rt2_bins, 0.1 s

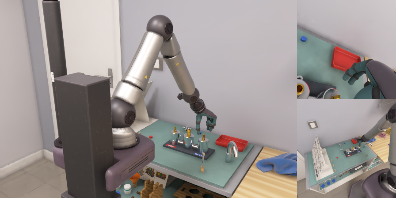R 563 -102 146, 0 0 -100, 94 -34 0, 58, tips 15 10 124, 24 83 126, 6 83 125, -10 40 66, -21 40 59. Base. Camera -608 -609 724, 77 56 -32, 58 -81 -1

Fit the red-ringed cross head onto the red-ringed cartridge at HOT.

0 128 128 128 128 128 128 101 128 128 128 128 128 128 128 128 128 128 128 128 128 128 128 128 128 128
